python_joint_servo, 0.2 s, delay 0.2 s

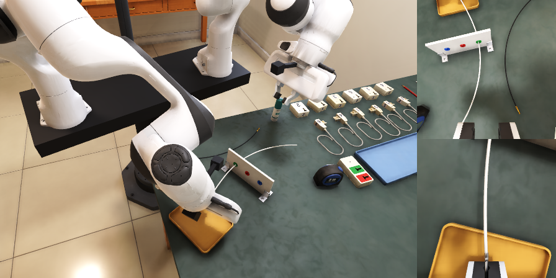R joints -2 43 19 92 12 49 66, 714 -144 49, -12 36 -93, 89 46 7, 3. L joints -3 8 16 124 41 45 73, 613 178 200, 7 -52 -85, -100 0 -8, 22. Camera 995 -358 650, -56 42 -72, 55 83 5
right.servo_j([-0.034, 0.755, 0.333, 1.609, 0.207, 0.853, 1.159])
right.gripper.move(0.003)
left.servo_j([-0.052, 0.134, 0.274, 2.164, 0.709, 0.784, 1.271])
left.gripper.move(0.022)

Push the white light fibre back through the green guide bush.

right.servo_j([-0.069, 0.894, 0.326, 1.412, 0.193, 1.044, 1.078])
right.gripper.move(0.000)
left.servo_j([-0.052, 0.134, 0.274, 2.163, 0.708, 0.785, 1.272])
